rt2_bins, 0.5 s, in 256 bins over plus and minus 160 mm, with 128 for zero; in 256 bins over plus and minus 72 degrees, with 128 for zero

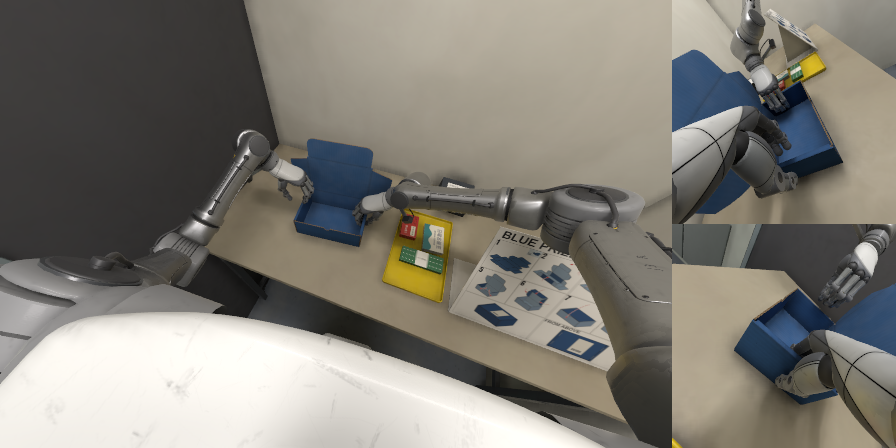R 595 37 813, 6 0 -100, -10 100 0, 5, tips 19 55 133, 26 77 135, 7 76 134, -10 75 130. L 567 294 896, 0 0 -100, -22 97 0, 35, tips 14 -25 134, 25 -76 135, 7 -76 135, -11 -77 131. Base. Head 16 57. Camera 124 22 1498, 53 16 -84, 28 -96 0

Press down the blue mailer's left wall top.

0 128 128 128 128 128 128 255 128 128 128 128 128 128 128 128 128 127 128 129 121 122 134 129 128 161 170 128 128 128 128 128 128 128 128 128 128 128 128 128 128 128 128 128
